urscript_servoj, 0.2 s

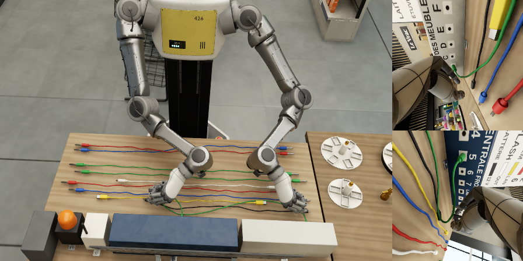R joints 49 -1 -51 56 -25 -105 32, 698 -108 59, -10 -84 -53, 99 -12 0, 10, tips 15 32 134, 17 70 136, 7 47 80, -11 44 71. L joints 33 42 -47 84 -13 -80 26, 710 453 53, 5 84 -54, -100 6 0, 11, tips 15 -32 135, 16 -70 136, 7 -47 80, -11 -43 71. Torso joints 752. Base. Camera 1385 49 1246, -65 0 -76, -3 100 3
servoj([0.8493, -0.0117, -0.8835, 0.9727, -0.4365, -1.8262, 0.5664]) # right
rq_move(229) # right
set_thumb([0.015, 0.032, 0.134]) # right
set_index([0.017, 0.070, 0.136]) # right
set_middle([0.007, 0.047, 0.080]) # right
set_ring([-0.011, 0.044, 0.071]) # right
servoj([0.5697, 0.7280, -0.8180, 1.4706, -0.2298, -1.3886, 0.4507]) # left
rq_move(229) # left
set_thumb([0.015, -0.032, 0.135]) # left
set_index([0.016, -0.070, 0.136]) # left
set_middle([0.007, -0.047, 0.080]) # left
set_ring([-0.011, -0.043, 0.071]) # left
set_torso([0.752])
set_base([0.000, 0.000, 0.0000])

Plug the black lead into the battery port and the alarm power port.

servoj([0.8917, -0.0395, -0.9090, 0.8583, -0.3712, -1.8423, 0.6528]) # right
set_thumb([0.016, 0.032, 0.134]) # right
set_index([0.016, 0.070, 0.136]) # right
servoj([0.5929, 0.6889, -0.8265, 1.4095, -0.2405, -1.4370, 0.4800]) # left
set_index([0.016, -0.070, 0.135]) # left
set_middle([0.006, -0.047, 0.079]) # left
set_ring([-0.011, -0.043, 0.070]) # left
set_base([0.000, 0.000, -0.0003])
